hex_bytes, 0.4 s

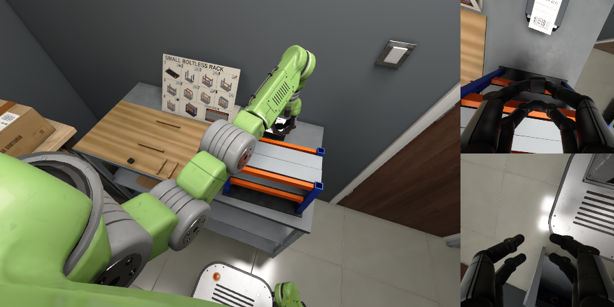R 249 1110 -30, 19 98 -8, -98 19 2, 40, tips 18 -28 147, 18 28 147, -18 28 147, -18 -28 147. L 185 552 499, 3 100 -2, 99 -3 -10, 18, tips 18 17 146, 18 -17 146, -18 -4 145, -18 6 145. Base. Head 20 55. Camera 1626, 0 82 57, 100 0 0

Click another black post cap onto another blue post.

8017FC803800800800AF2800800800800800800800800800800800800526C3E6B184680899AF88800800800800800800800800800800800800800800800800800
